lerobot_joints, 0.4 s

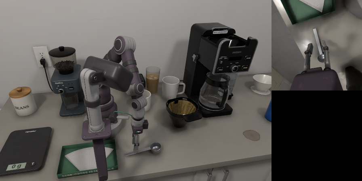R joints 30 35 -33 122 -17 29 -50, 115 -182 58, -7 1 -100, 1 100 1, 26. Camera 32 -668 601, 15 84 -53, 98 -17 0
{"j1.pos": 30.3, "j2.pos": 34.6, "j3.pos": -32.8, "j4.pos": 121.8, "j5.pos": -16.9, "j6.pos": 29.5, "j7.pos": -50.1, "grip.pos": 29}

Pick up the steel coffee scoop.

{"j1.pos": 32.5, "j2.pos": 44.7, "j3.pos": -29.5, "j4.pos": 120.5, "j5.pos": -18.4, "j6.pos": 20.4, "j7.pos": -48.3, "grip.pos": 29}
